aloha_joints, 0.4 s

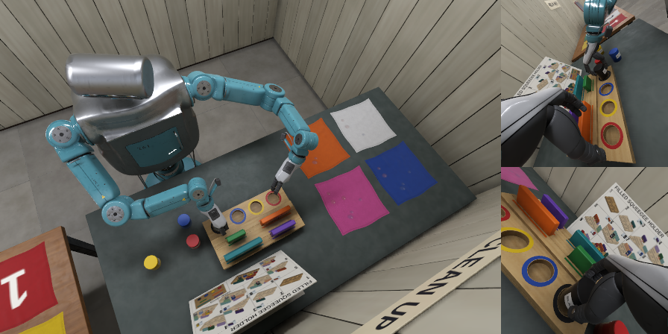R joints 68 -2 -79 86 23 -88 73, 496 95 876, 0 0 -100, 99 12 0, 43, tips 15 16 124, 21 73 125, 4 74 125. L joints 43 64 -19 93 96 -82 -46, 479 382 974, 0 0 -100, -50 87 0, 75, tips 15 -2 124, 21 -92 125, 4 -92 126. Torso joints 294. Base. Camera 761 25 2016, -34 24 -91, 48 88 6
[0.746, 1.114, -0.339, 1.615, 1.673, -1.439, -0.805, 0.78, 0.015, -0.002, 0.124, 0.021, -0.092, 0.125, 0.004, -0.092, 0.126, 1.181, -0.030, -1.375, 1.494, 0.406, -1.536, 1.281, 0.45, 0.015, 0.016, 0.124, 0.021, 0.073, 0.125, 0.004, 0.074, 0.125, 0.294, 0.000, 0.000, 0.000]

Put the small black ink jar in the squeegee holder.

[0.745, 1.114, -0.339, 1.615, 1.673, -1.439, -0.805, 0.78, 0.015, -0.002, 0.124, 0.021, -0.092, 0.125, 0.004, -0.092, 0.126, 1.172, -0.031, -1.381, 1.483, 0.397, -1.523, 1.282, 0.29, 0.015, 0.033, 0.121, 0.020, 0.063, 0.123, 0.004, 0.068, 0.124, 0.294, 0.000, 0.000, 0.000]
